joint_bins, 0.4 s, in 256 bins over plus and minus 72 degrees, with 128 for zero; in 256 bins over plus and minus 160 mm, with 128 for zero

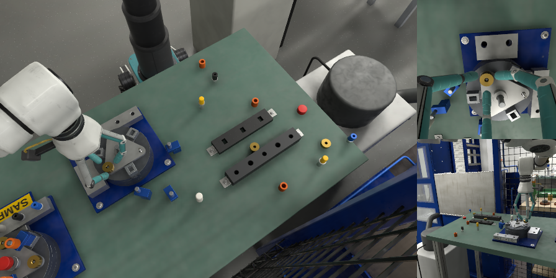R joints 83 48 -98 69 -90 75 50, 608 -311 95, 0 0 -100, -88 47 0, 32, tips 0 -22 199, 20 11 200, -19 12 200. Torso joints 483. Base. Camera 918 -209 742, -36 19 -91, 48 88 -1

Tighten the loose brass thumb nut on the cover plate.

127 128 130 128 127 129 49 46 128 128 128 128 128 128 128 128 128 128 128 128 128
